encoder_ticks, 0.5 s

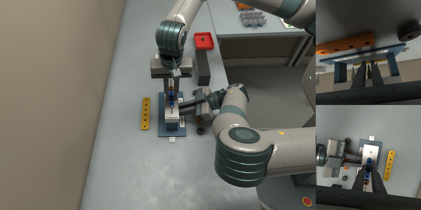R joints 108 15 -102 85 -72 85 -22, 635 -20 130, 0 0 -100, 100 0 0, 19. L joints 96 11 -119 124 22 -89 120, 633 -21 31, 86 -12 -50, 14 99 0, 16. Torso joints 551. Base. Camera 647 477 729, 5 -61 -79, -100 -1 -5
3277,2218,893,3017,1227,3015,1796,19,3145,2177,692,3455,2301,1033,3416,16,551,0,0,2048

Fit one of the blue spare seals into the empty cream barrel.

3270,2218,877,3023,1222,2995,1797,0,3144,2178,692,3455,2301,1033,3416,16,551,0,0,2048
